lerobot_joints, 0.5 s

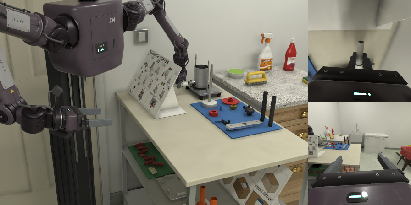R joints -14 118 -62 124 63 41 -113, 340 -282 336, 54 83 -14, 84 -53 12, 110. L joints 63 106 -125 80 -35 -7 123, 53 732 72, -22 33 -92, -74 55 38, 19. Torso joints 910. Base. Camera 1037 -1069 821, -50 78 -39, 84 54 0
{"right_j1.pos": -14.1, "right_j2.pos": 117.8, "right_j3.pos": -62.5, "right_j4.pos": 124.0, "right_j5.pos": 62.8, "right_j6.pos": 40.8, "right_j7.pos": -112.8, "right_grip.pos": 100, "left_j1.pos": 62.5, "left_j2.pos": 105.5, "left_j3.pos": -124.9, "left_j4.pos": 80.1, "left_j5.pos": -35.4, "left_j6.pos": -6.9, "left_j7.pos": 122.9, "left_grip.pos": 17, "t1.pos": 909.7, "forward.pos": 0.0, "left.pos": 0.0, "turn_left.pos": 0.0}

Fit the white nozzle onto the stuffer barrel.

{"right_j1.pos": -14.1, "right_j2.pos": 117.8, "right_j3.pos": -62.4, "right_j4.pos": 124.0, "right_j5.pos": 62.7, "right_j6.pos": 40.8, "right_j7.pos": -112.7, "right_grip.pos": 100, "left_j1.pos": 62.8, "left_j2.pos": 103.6, "left_j3.pos": -124.6, "left_j4.pos": 77.0, "left_j5.pos": -36.5, "left_j6.pos": -5.1, "left_j7.pos": 123.2, "left_grip.pos": 9, "t1.pos": 909.7, "forward.pos": -0.1, "left.pos": -0.1, "turn_left.pos": 0.0}
